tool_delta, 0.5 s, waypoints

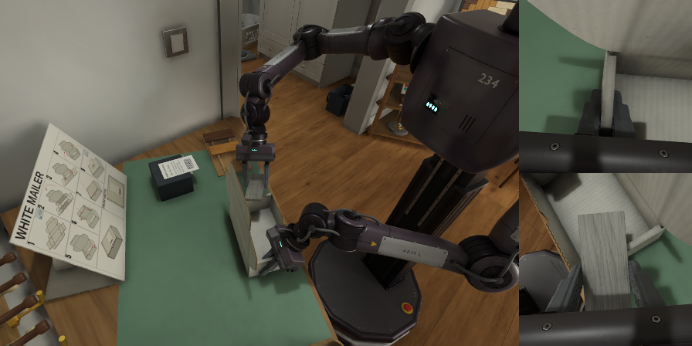R 31 642 607, 7 86 -50, -98 15 14, 49. L 55 722 373, -52 83 -17, -30 0 95, 9. Base. Camera 1529, 4 70 71, 100 -6 0

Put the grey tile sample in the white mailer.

R560479543506488460492 L501500500499501501498 B500500500
